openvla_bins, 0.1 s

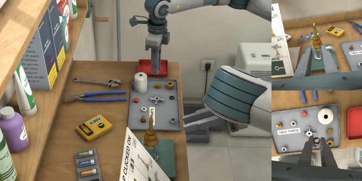R 76 -81 1384, 1 78 63, 31 -60 74, 19. L 157 99 1098, -90 31 30, 4 -63 78, 26. Base. Camera 1775, -1 -78 -62

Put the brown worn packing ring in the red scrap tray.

130 123 146 128 131 130 0 128 128 128 128 128 128 52 128 128 128
